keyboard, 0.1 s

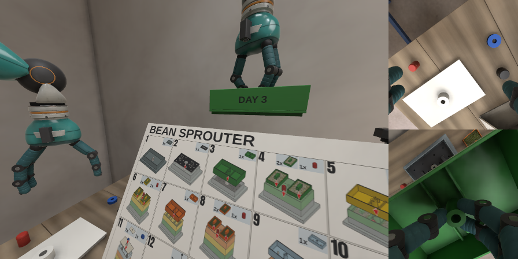R 132 -22 306, 2 100 -1, 60 -2 -80, 9, tips 0 -13 145, 12 12 146, -12 13 146. L -322 180 294, 0 100 1, 89 0 45, 113, tips 0 66 146, 12 -64 147, -12 -64 147. Base. Camera 313, 0 20 98, 100 0 0

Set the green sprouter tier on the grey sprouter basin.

R> x9 B 0 0 0.2
